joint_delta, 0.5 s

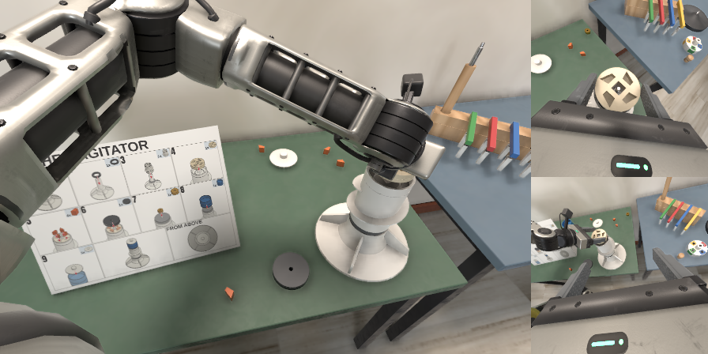R joints 49 62 2 116 -85 96 2, 420 -291 491, 59 49 -65, 64 -77 0, 110. L joints 100 12 -110 99 -135 61 90, 542 -46 272, 72 -21 -66, -28 -96 0, 76. Torso joints 407. Base. Head 23 45. Camera 115 32 583, 65 28 -71, 40 -92 0

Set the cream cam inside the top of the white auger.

L477497492494472496513497 B500500500
